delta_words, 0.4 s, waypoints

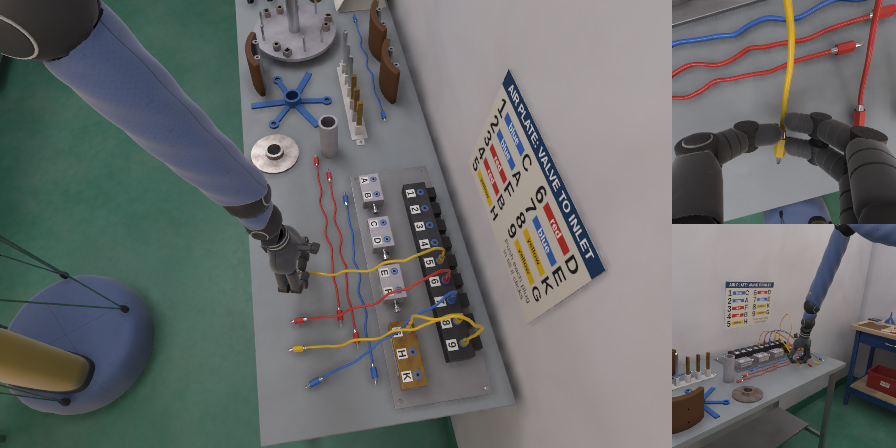R -99 997 392, 21 98 -4, -19 0 -98, 2, tips 0 -14 159, 15 9 159, -15 11 160. Base. Camera 1041, -1 88 47, 100 1 0

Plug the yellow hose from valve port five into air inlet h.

R right 1 away 1 tipaway 0 close 2t500508496i500495498m500493497 B500500500
